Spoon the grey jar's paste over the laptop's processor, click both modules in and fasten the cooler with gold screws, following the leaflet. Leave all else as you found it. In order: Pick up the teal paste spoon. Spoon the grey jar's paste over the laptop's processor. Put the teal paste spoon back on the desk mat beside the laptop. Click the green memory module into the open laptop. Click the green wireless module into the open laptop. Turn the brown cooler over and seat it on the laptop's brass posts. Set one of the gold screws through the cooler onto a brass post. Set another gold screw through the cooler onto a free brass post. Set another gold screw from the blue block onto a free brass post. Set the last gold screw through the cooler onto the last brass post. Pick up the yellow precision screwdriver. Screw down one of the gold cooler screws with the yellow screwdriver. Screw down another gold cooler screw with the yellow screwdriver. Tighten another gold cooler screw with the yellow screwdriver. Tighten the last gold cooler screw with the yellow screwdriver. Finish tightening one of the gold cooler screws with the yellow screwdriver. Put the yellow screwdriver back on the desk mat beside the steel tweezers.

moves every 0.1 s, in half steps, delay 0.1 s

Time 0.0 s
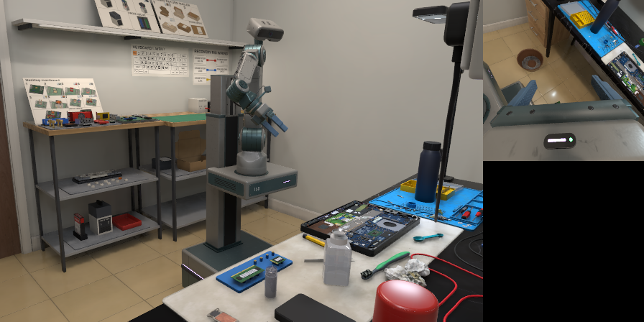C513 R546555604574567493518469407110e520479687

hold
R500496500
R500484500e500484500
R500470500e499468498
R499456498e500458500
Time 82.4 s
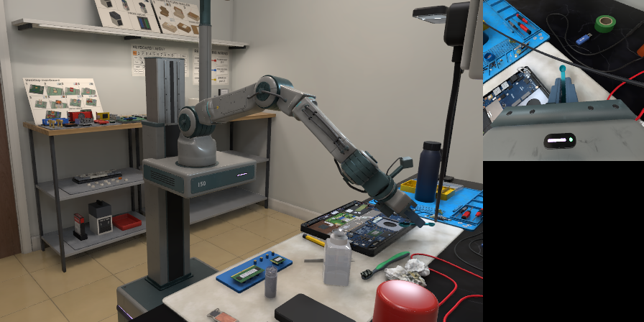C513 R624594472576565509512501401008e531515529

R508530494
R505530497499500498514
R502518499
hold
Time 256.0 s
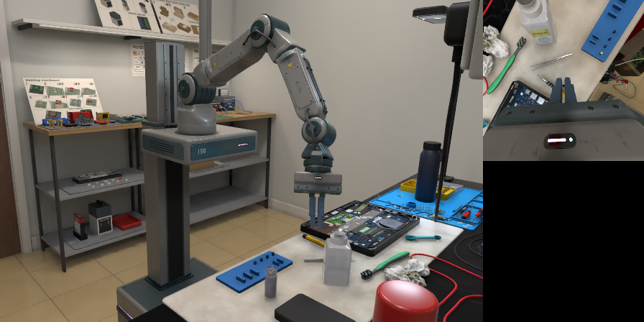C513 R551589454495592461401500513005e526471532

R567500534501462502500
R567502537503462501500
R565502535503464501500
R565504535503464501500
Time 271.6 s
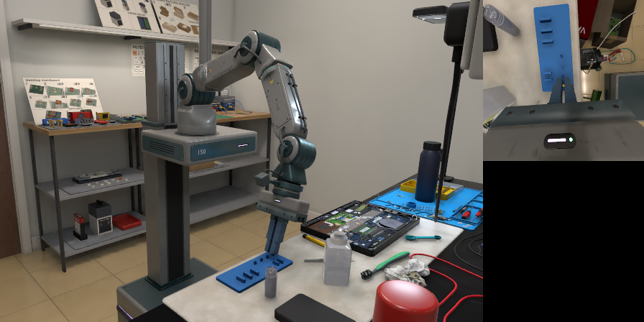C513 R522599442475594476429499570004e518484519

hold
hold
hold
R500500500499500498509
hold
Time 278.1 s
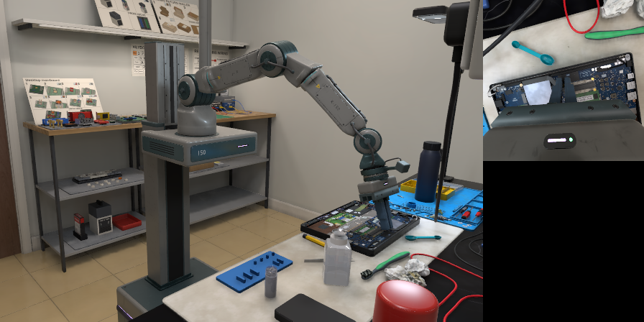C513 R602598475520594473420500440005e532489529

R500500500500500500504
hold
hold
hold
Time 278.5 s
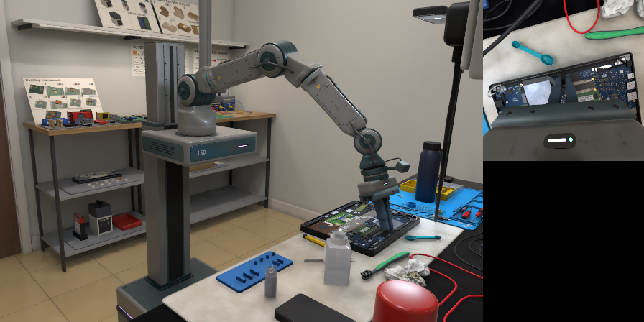C513 R602598475520594473420500440008e532489529

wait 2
R498496501
R498488501e499486498
R500480500e499480498
R500484500e499484498
Re500494500
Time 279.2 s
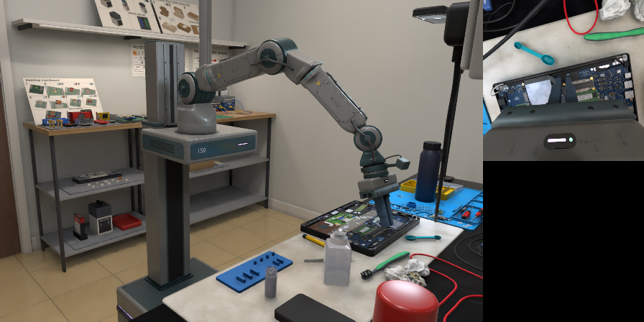C513 R602596475521594473420500440008e532486529

hold
hold
hold
R487488492499500498511
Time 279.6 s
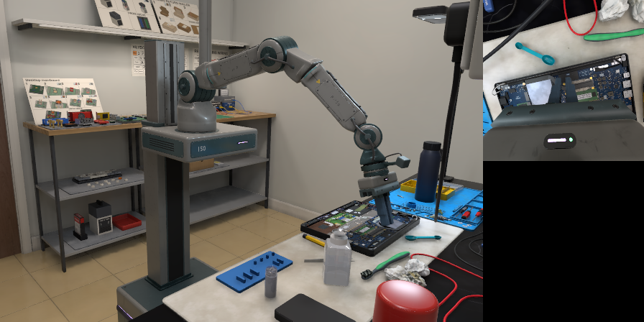C513 R602595475520594473420500440008e532485529

R471476486
R447478476499500498500
R431488470497500499500
R423496466497500499500
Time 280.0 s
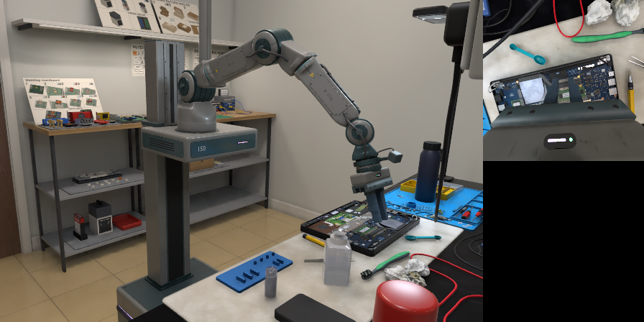C513 R594592471522594472420500440019e528480528

R426494466
R439496471499500498500
R455498480
R476500490
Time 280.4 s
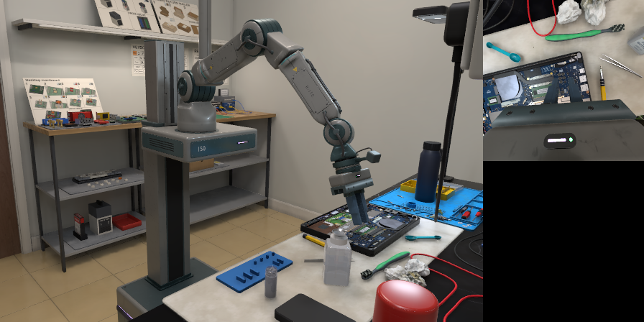C513 R580591465523593471420500440019e520474523

R492498496
hold
hold
hold
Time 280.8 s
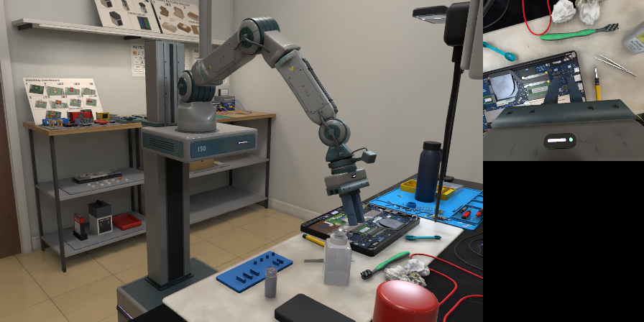C513 R578591464522593471420500440019e517474522

R500470500
R501438504
R500414522499500498500
R502414538
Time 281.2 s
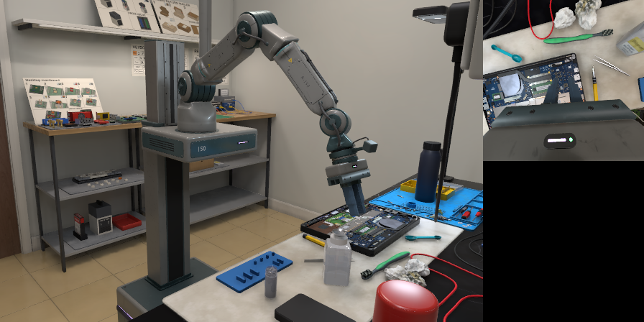C513 R578582465523593471420500440019e516469523

R504426541e492438542
R504444534
R502470520
hold
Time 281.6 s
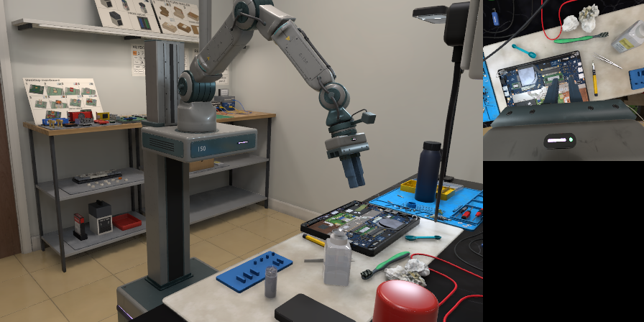C513 R579568472523593470420500440019e513456531

hold
hold
hold
R499504498
R497512499499498498500
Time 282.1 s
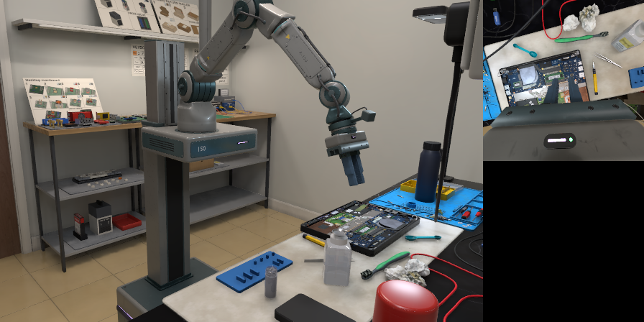C513 R579568473523593470420500440019e513455532

R493522500497498495500
R488532501494498492500
R485540503492498488500e521506512
R477546501489498488500
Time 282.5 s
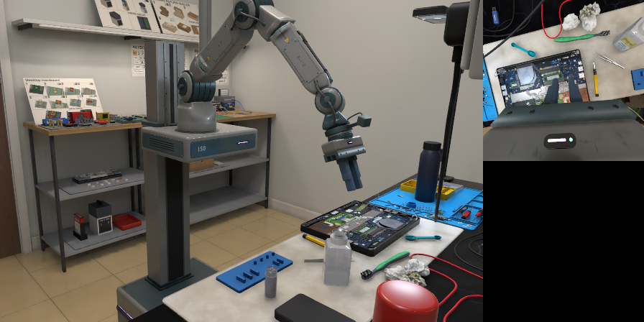C513 R577572473526591469421502439019e514456531

R468544500487500487500
R460540498485500486500
R455532495483500482500
R449520494480500482500
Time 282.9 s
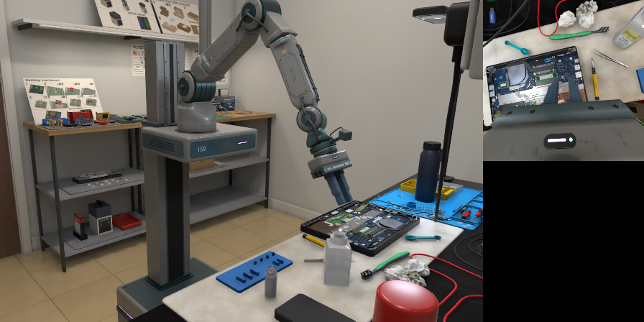C513 R571581473535585461422504438019e520458535

R444508492479500483500
R441496492477500484500e525510515
R443486491477500484500e526512516
R447476493477500487500e524510517
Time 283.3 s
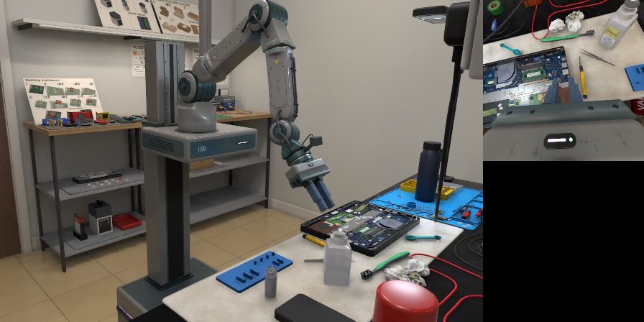C513 R560583471545573449422504437019e525460538

R452472494478500489500e519508516
R461470496482500491500e516506513
R469476497485500493500e514506510
R480482499489500495500e510504508
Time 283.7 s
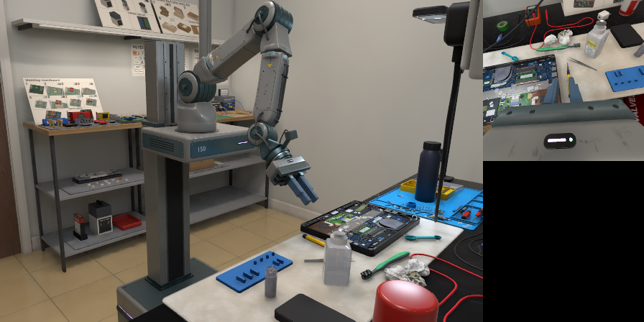C513 R550578470551561439423501436019e529462541

R489492498493500497500e505504504
R497496499e501502502
hold
hold
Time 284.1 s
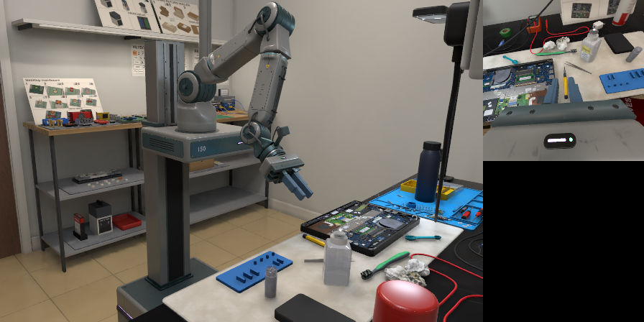C513 R547575470553556436423500436019e530462542

hold
R502510496493500493500
R505520494483500485500
R507530493476502480500
R507534493473502478500e541598482
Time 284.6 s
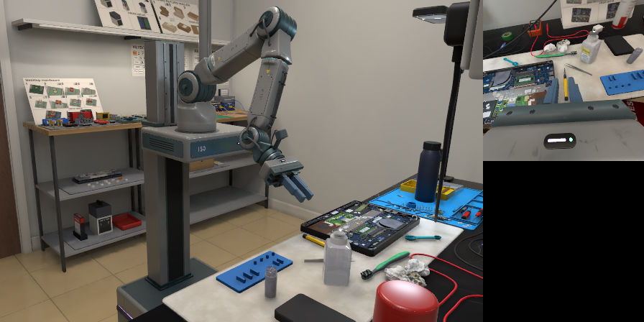C513 R547577469555550433423500436019e532468540

R505534494471500476500e544610489
R505534494471500476500e534614489
R505534494471502476500e526614492
R504532495473502478500e526612502
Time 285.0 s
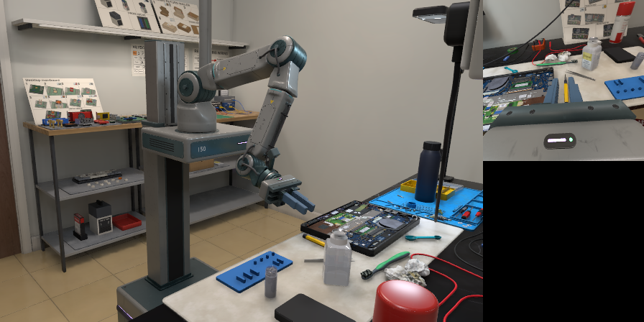C513 R549584468561526425423500436019e540489537

R503532498475500481500e514602500
R502532499481500486500e511584505
R499538498492502491500
R502538499497500495500e509554513
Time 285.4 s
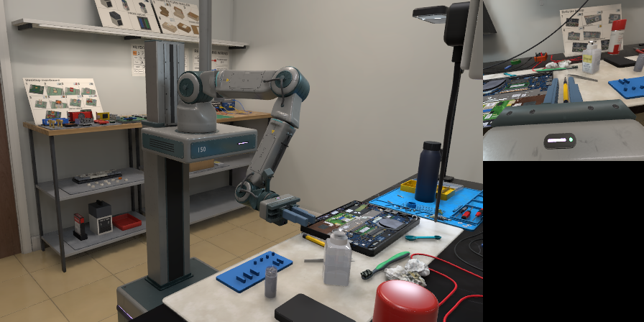C513 R550591467563504422422500437019e544510537

R499530498e504540509
Re501510502
hold
hold
